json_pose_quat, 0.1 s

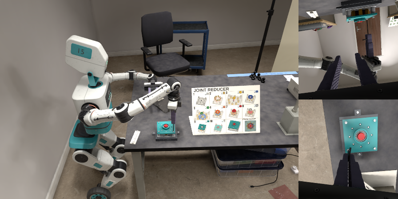R 569 -288 143, 0 0 -100, 26 97 0, 3. L 461 -54 162, 0 -100 -1, 100 0 0, 36. Base. Camera 451 -1253 990, -2 82 -57, 100 -2 -6
{"right": {"position": [0.569, -0.288, 0.143], "rotation": [0.001, 0.132, 0.991, 0.001], "gripper": 0.003}, "left": {"position": [0.461, -0.054, 0.162], "rotation": [0.499, 0.500, 0.502, -0.498], "gripper": 0.036}, "base": [0.000, 0.000, 0.000]}

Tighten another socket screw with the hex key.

{"right": {"position": [0.569, -0.288, 0.142], "gripper": 0.000}}
